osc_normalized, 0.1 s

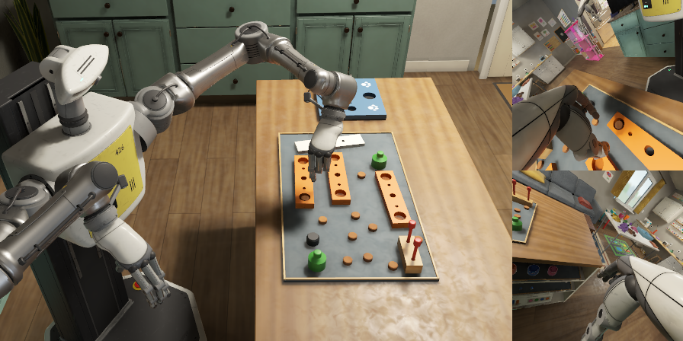R 378 -218 196, 0 0 -100, 98 -21 0, 104, tips 9 -10 133, 25 112 135, 7 113 135, -11 113 131. L 533 357 112, 0 0 -100, -9 100 0, 30, tips 13 -19 134, 16 -83 136, 7 -47 80, -11 -44 71. Base. Camera 919 -731 1052, -36 68 -63, 89 45 -2

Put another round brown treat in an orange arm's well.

[0.000, 0.000, 0.000, 0.000, 0.000, 0.000, -1.00, 0.000, 0.000, 0.000, 0.000, 0.000, 0.000, 0.000, 0.000, 0.000, 0.000, 0.000, 0.000, 0.001, -0.002, 0.001, -0.001, 0.001, -0.007, 0.46, 0.000, 0.000, 0.000, 0.000, 0.000, 0.000, 0.000, 0.000, 0.000, 0.000, 0.000, 0.000, 0.000, 0.000, 0.000]
